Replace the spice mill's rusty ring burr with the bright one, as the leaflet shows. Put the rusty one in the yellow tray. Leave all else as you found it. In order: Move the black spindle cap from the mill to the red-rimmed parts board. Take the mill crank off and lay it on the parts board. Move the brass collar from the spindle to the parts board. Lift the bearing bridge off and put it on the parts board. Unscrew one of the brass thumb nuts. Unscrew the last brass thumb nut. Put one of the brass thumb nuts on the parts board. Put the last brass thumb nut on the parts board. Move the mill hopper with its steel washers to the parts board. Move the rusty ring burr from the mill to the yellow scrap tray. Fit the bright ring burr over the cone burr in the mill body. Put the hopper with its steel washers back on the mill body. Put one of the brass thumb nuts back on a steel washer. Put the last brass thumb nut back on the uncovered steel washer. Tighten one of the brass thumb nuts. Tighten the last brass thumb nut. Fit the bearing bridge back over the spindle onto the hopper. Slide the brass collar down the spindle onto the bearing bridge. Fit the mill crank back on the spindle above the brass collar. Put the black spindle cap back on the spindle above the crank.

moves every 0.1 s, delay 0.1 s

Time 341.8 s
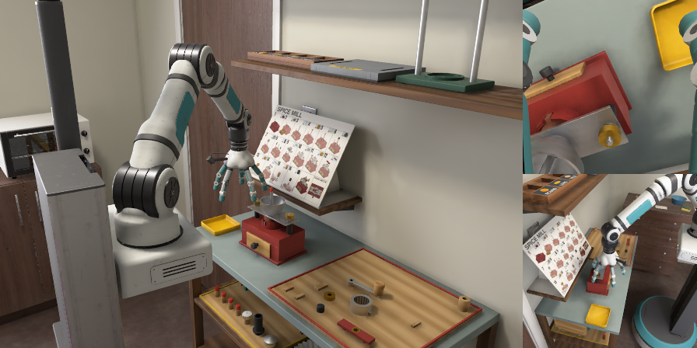C520 R485655633500600499562500578158t500409647i586472647m553573647r447573646l415472647e461536550

R499499498
hold
hold
hold
R500505498
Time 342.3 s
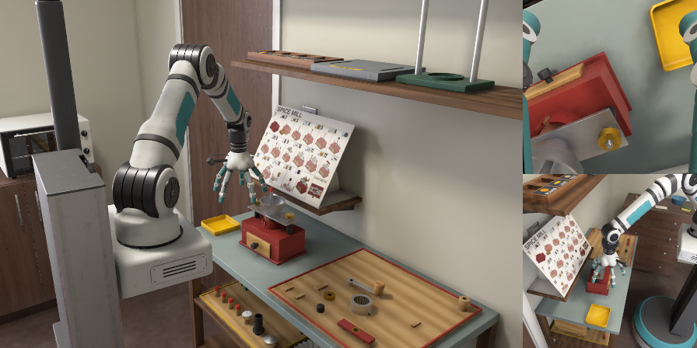C520 R485655633500600500562500578158t500409647i586472647m553573647r447573646l415472647e461537550

R500511498
R499516498
R499517499
R499516498
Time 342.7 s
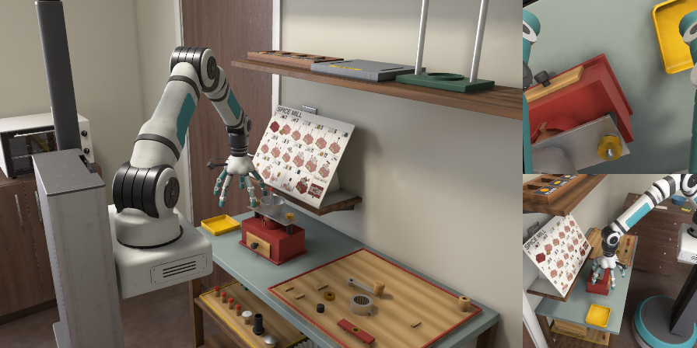C520 R485661633500600500562500578158t500409647i586472647m553573647r447573646l415472647e462540553

R498512499
R492507502
R484502505
R476498501
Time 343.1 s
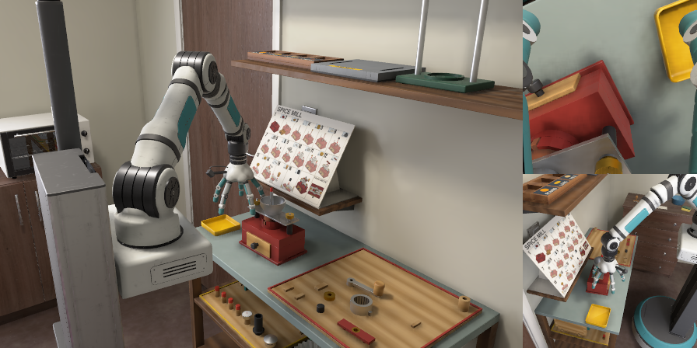C520 R484666634500600500562500578158t500409647i586472647m553573647r447573646l415472647e462542555

R471498493r502497502
R474499485r504492504
R484499479r504489506
R501498482r501490504
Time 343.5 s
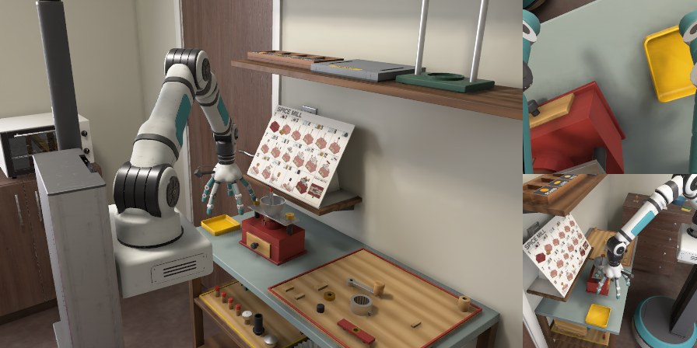C520 R473666633500600500561499579158t500409647i586472647m553573647r449579645l415472647e457539554

R515499489r500498501
R524500498r498500499
R527499505r498503498
R523499512r494511496
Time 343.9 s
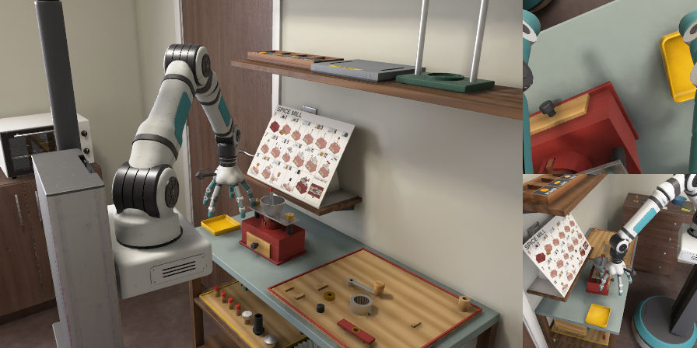C520 R478665628500600500562500578157t500410647i586472647m553573647r452563650l415472647e459537552

R515499516r494515495
R500498516r497515495
R486499509r501507498
R475498500r503501500
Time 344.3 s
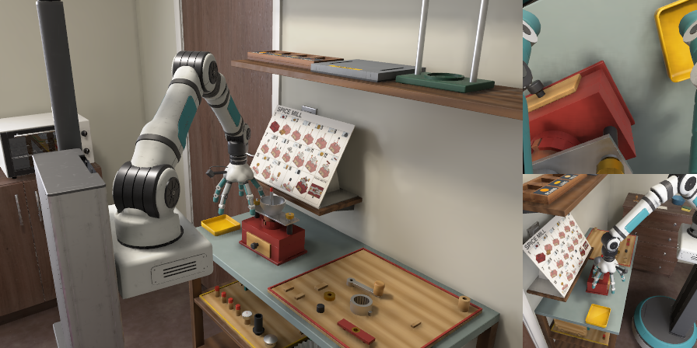C520 R484666634500600500563500578158t500410647i586472647m553573647r444573646l415472647e462542555

R472498492r504497502
R476498485r505490505
R484499481r505487506
R500499483r502490504
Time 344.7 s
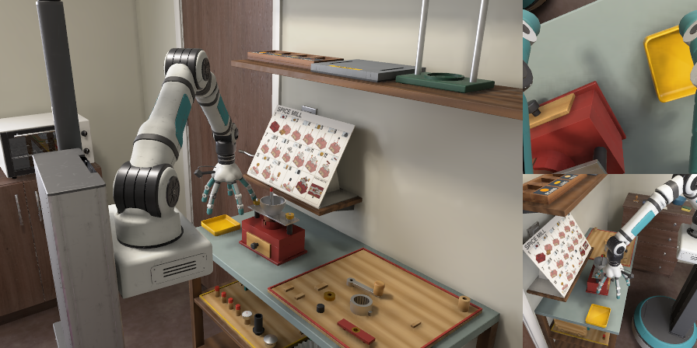C520 R473665633500600500561500579158t500409647i586472647m553573647r449580644l415472647e457539553

R515499489r499497501
R525499497r498500499
R528499504r497502499
R523499512r493511496
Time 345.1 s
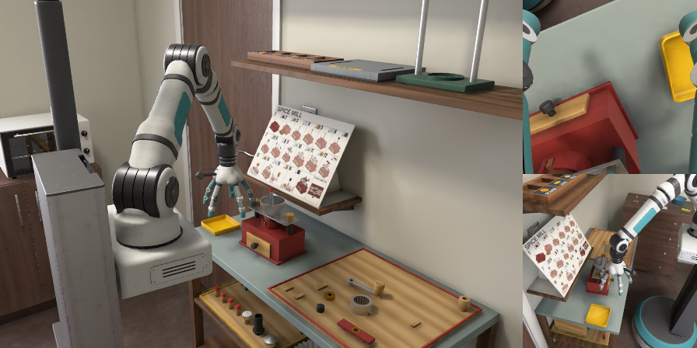C520 R478665628500600500562500578157t500410647i586472647m553573647r453563650l415472647e459537551

R515499517r493516495
R499499516r496515495
R485499509r501507497
R476498500r503500500
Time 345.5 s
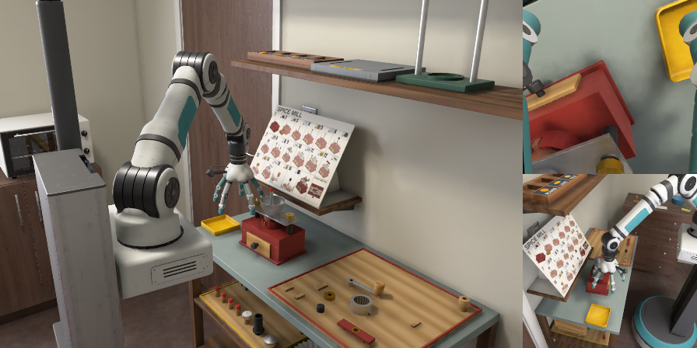C520 R484666634500600500563500578158t500410647i586472647m553573647r444574646l415472647e462542555

R472498492r505496502
R476499486r506490505
R484499481r506487506
R500499482r503490504
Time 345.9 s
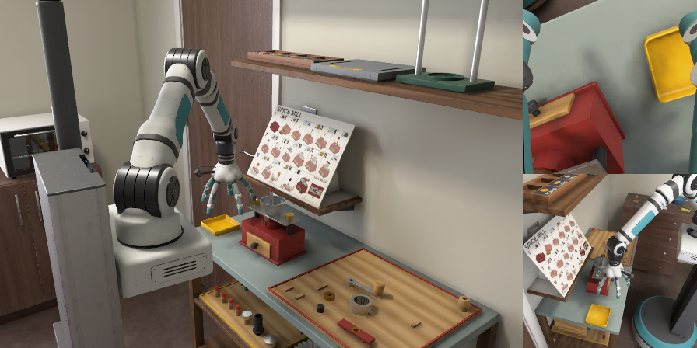C520 R473665631500600500562500579158t500409647i586472647m553573647r449576646l415472647e456538552

R515498489r499497501
R525499498r497500500
R528499505r497502499
R524500511r492511496
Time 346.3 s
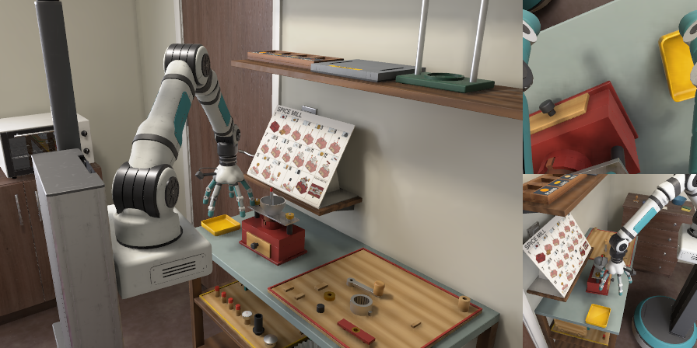C520 R478665628500600500562500578156t500410647i586472647m553573647r454563650l415472647e459537551

R515499517r493517494
R499499516r498518494
R485499509r500508497
R476498500r502500500
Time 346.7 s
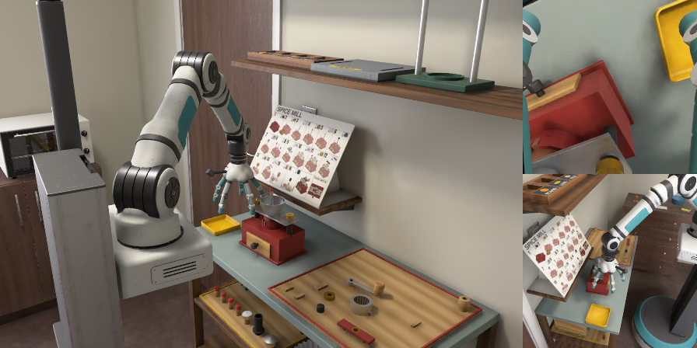C520 R484665634500600500563500578158t500410647i586472647m553573647r445574646l415472647e462542554

R472497492r503496502
R476499485r504491504
R485500481r504488506
R501499483r502490504
